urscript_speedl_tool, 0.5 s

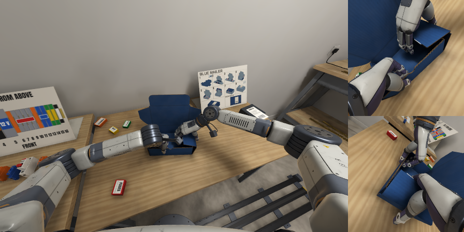R 71 568 377, -3 100 1, -100 -3 -7, 96, tips 15 -16 121, 21 101 125, 4 98 125, -13 99 122, -28 106 101. L -52 569 306, 0 97 -23, -17 -22 -96, 0, tips 15 -42 124, 21 -55 125, 4 -52 124, -13 -49 121, -27 -51 110. Base. Head 0 45. Camera 616, 0 71 71, 100 0 0

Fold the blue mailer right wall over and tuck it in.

speedl(in_tool([-0.004, 0.012, -0.025, -0.21, 0.00, 0.09]), a=5) # right
rq_move(11) # right
set_thumb([-0.001, 0.017, 0.005]) # right
set_index([0.000, 0.000, 0.000]) # right
set_middle([0.000, 0.000, 0.000]) # right
set_ring([0.000, 0.000, 0.000]) # right
set_little([0.000, -0.002, 0.002]) # right
speedl(in_tool([0.000, 0.000, 0.000, 0.00, 0.00, 0.00]), a=5) # left
rq_move(255) # left
set_thumb([0.000, 0.000, 0.000]) # left
set_index([0.000, 0.000, 0.000]) # left
set_middle([0.000, 0.000, 0.000]) # left
set_ring([0.000, 0.000, 0.000]) # left
set_little([0.000, 0.000, 0.000]) # left
set_base([0.000, 0.000, 0.000])
set_head([0.00, 0.00])
